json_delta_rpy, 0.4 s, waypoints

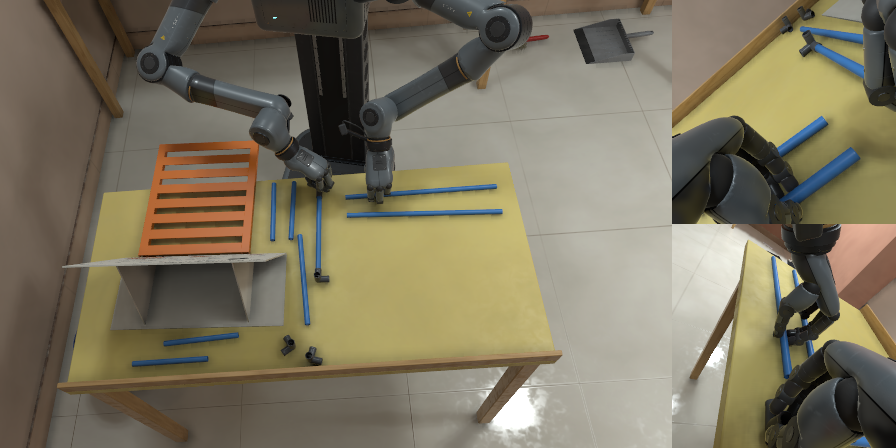R 424 74 815, 0 2 -100, 22 98 2, 11, tips 17 34 124, 25 60 125, 6 63 125, -13 40 67. L 424 225 796, 0 0 -100, -97 -24 0, 7, tips 17 -34 123, 24 -57 124, 6 -57 124, -13 -42 57. Base. Camera 1231 369 2051, -48 -15 -86, -20 98 -6

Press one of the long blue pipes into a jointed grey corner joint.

{"right": {"position": {"x": 0.5, "y": 0.3, "z": -0.3}, "grip": 0.00, "thumb": {"thumb_x": 1.7, "thumb_y": 14.9, "thumb_z": -4.8}, "index": {"index_x": -0.2, "index_y": -6.8, "index_z": -1.8}, "middle": {"middle_x": 0.0, "middle_y": -6.2, "middle_z": -2.0}, "ring": {"ring_x": 0.0, "ring_y": 0.0, "ring_z": -3.0}}, "left": {"position": {"x": 0.6, "y": 0.7, "z": -1.3}, "rotation": {"roll": 0.0, "pitch": 0.0, "yaw": 0.1}, "grip": 0.00, "thumb": {"thumb_x": 2.9, "thumb_y": -18.9, "thumb_z": -6.6}, "index": {"index_x": -1.0, "index_y": 8.7, "index_z": -3.1}, "middle": {"middle_x": 0.0, "middle_y": 8.2, "middle_z": -3.7}, "ring": {"ring_x": 0.2, "ring_y": 0.7, "ring_z": 0.8}}, "base": {"forward": 0.1, "left": 0.0, "turn_left": 0.0}}
